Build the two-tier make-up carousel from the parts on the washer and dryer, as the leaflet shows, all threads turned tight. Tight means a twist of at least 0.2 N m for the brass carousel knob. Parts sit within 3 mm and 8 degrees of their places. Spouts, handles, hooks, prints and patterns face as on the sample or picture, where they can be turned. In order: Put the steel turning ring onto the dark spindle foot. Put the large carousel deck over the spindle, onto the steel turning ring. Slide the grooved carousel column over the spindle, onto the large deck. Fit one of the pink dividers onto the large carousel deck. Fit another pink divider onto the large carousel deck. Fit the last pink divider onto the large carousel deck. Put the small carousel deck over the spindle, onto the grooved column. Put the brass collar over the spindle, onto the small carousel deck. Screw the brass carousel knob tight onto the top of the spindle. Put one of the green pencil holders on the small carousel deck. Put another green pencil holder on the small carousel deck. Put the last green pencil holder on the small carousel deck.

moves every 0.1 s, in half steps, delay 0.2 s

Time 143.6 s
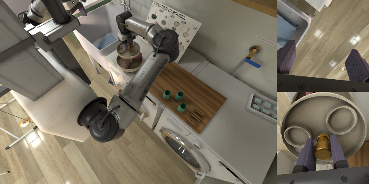C562 R481646417500600500587500549029e527587350 L409614439520598493465500406094e333614432

hold
R500506496
hold
hold
R500500498500500500500
hold
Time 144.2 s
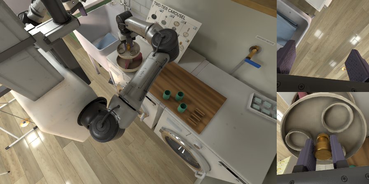C562 R481646417500600500593500538028e527587350 L409613439520598493465500406094e333614432

hold
hold
R500500500
hold
hold
hold
R500500500500500500514
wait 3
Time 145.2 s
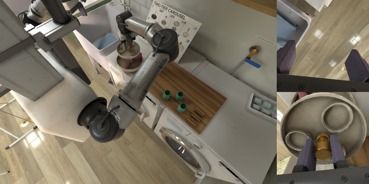C562 R481646417500600500593500538028e526587350 L409614439520598493465500406094e333614432

hold
hold
R500498500
R500490498500504500500
R502476494500506500500
R509452489500510500500
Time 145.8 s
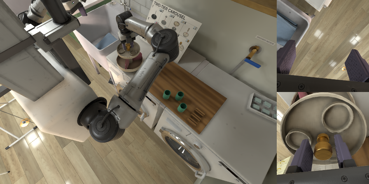C562 R481646417500600500593500537042e526586350 L409614439520598493465500406094e333614432

R518440479500514500500
R537450455500518500500
R559472432500518500500
R572496417498518500500
R575514413498516500517
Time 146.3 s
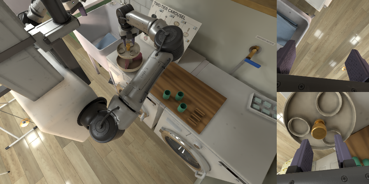C562 R486635410500600500596500526042e534579341 L409613439520598493465500406094e333614432

R575526413500514500500
R575530413500512500500e565506410
R575532413498514500500e557508410
R573532413498514500500e551510407
R573534413498514500500
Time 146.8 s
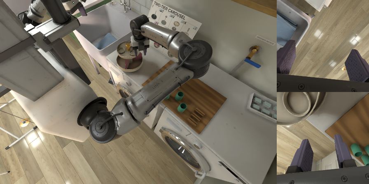C562 R505639388500600500599500514042e551580318 L409614439520598493465500406094e333614432

R572534415500514500500
R572534415500516500500
R572534415500516500500
R572532415498514500500e524526395
R572532415498514500500e516524395
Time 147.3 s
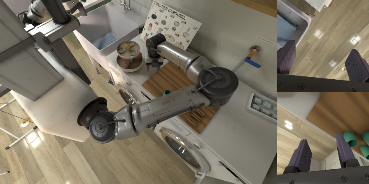C562 R524648366500600500600500500058e562586292 L409614439520598493465500406094e333614432

R572532415500514500500
R572534415500514500500
R572534415498514500500
R572534415498512500500
R572534415500510498500e483532399
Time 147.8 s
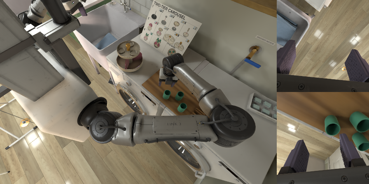C562 R542656344500600500599500488059e564595264 L409614439520598493465500406094e333614432

R570536417500512498500
R566538423500514500500
R557538436500514500500
R537530457500512500500
R520522477500510498500
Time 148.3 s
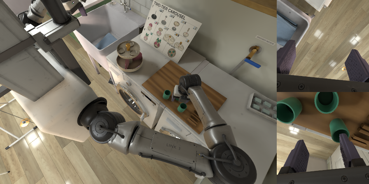C562 R560666323500600500597500477059e559604241 L409614439520598493465500406094e333614432

hold
R502504498498502500500
hold
hold
R504508506
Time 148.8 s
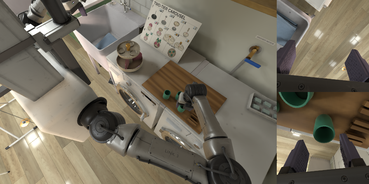C562 R563670318500600499596500471059e558605239 L409614439520598493465500406094e333614432

R507518511502498500500
R509532511
R507542509
R504538504500498500500
R502526502
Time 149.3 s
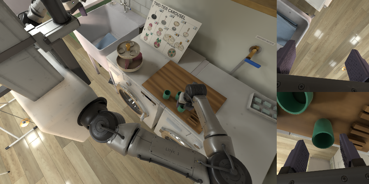C562 R565674320500600500596500472059e559606242 L409614439520598493465500406094e333614432

R500512500
hold
hold
R500500500500500500479
hold
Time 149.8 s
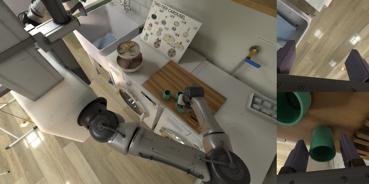C562 R565679320500600500596500473059e560607243 L409614439520598493465500406094e333614432

hold
hold
hold
hold
hold
hold
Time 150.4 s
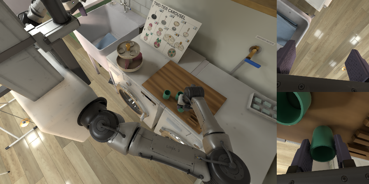C562 R565679320500600500596500473041e560607243 L409614439520598493465500406094e333614432

R500488500500504500496
R500472502500508500500
R496452506500516500500e498486498
R489438511500526500500e498476498
R480428525500536500500
R469428536500538500500
R454430553500540500500
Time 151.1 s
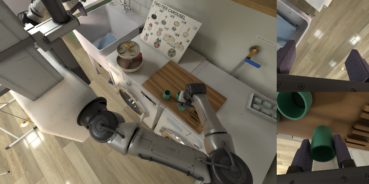C562 R564669322500600500591500459041e560603243 L409614439520598493465500406094e333614432

R443440564500540500500
R436448576500538500500
R432456581500536500500e513454593
R428464585500536500500e509452601
R426470585500536502500e502456606
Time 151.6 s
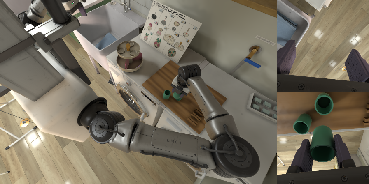C562 R551653337501600500572499431041e563594260 L409614439520598493465500406094e333614432

R426474585500536502500e496462608
R425474587502536500500e488462609
R423472587502538500500e482464609
R426472585502538500500e474466606
R425472587500536500500e468466606
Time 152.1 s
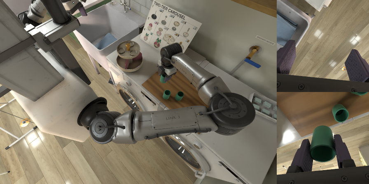C562 R532645359501600500547500412041e562583288 L409614439520598493465500406094e333614432

R425474587500532500500e460470605
R425472587500530500500e455472601
R426474585502528500500e449476597
R426474585502530500500e443478594
R426476585502534500500e439480590
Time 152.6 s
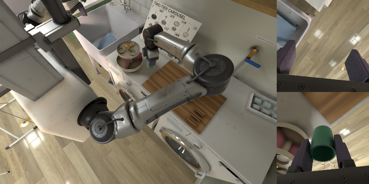C562 R513638382501600500518499402041e551575315 L409614439520598493465500406094e333614432

R432482577500536502500e440484578
R441488568500538502500
R447496560500536500500
R452502555502530500500
R467510538502522500500
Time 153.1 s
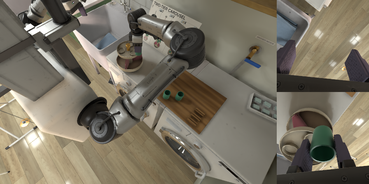C562 R495633401500600500487499401041e536572335 L409614439520598493465500406094e333614432

R485512519500514500500
R498508506500508500500
R500502502
hold
hold
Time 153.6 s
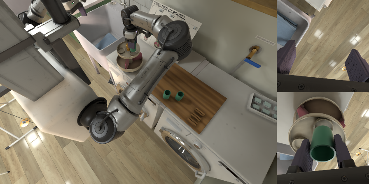C562 R490635408500600500472500404041e531573340 L409614439520598493465500406094e333614432

R500508498
R500516498
R500522498
R500522500
R500522500
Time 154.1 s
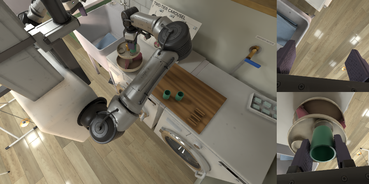C562 R490638408500600500473500404041e532574340 L409614439520598493465500406094e333614432

R500520500
R500518500
R500514500
R500508500
hold
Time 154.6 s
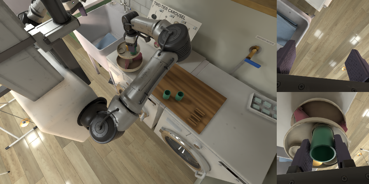C562 R490643408500600500473500404041e532576341 L409614439520598493465500406094e333614432

hold
hold
R500502500500500500512
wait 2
R500500500
hold
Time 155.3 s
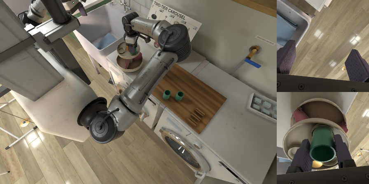C562 R490643408500600500473500404051e532576341 L409614439520598493465500406094e333614432

hold
R500492500
R500480500
R500456500
R500432500500498500500
R504430496500490500500
